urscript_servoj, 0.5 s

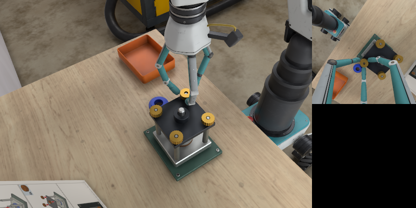R joints 112 17 -89 84 -77 97 -121, 524 54 130, -1 0 -100, 99 16 -1, 29, tips 0 -21 199, 17 11 199, -18 10 199. Torso joints 253. Camera 750 373 594, -26 -56 -79, -86 51 -8
servoj([1.9512, 0.2959, -1.5569, 1.4735, -1.3355, 1.6853, -2.1081])
rq_move(213)
set_thumb([0.000, -0.021, 0.199])
set_index([0.017, 0.011, 0.199])
set_middle([-0.018, 0.010, 0.199])
set_torso([0.253])

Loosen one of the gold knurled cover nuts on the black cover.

servoj([2.0365, 0.2984, -1.6672, 1.4794, -1.2517, 1.6066, -0.7831])
rq_move(204)
set_thumb([0.000, -0.024, 0.200])
set_index([0.020, 0.013, 0.199])
set_middle([-0.021, 0.012, 0.199])
set_torso([0.251])
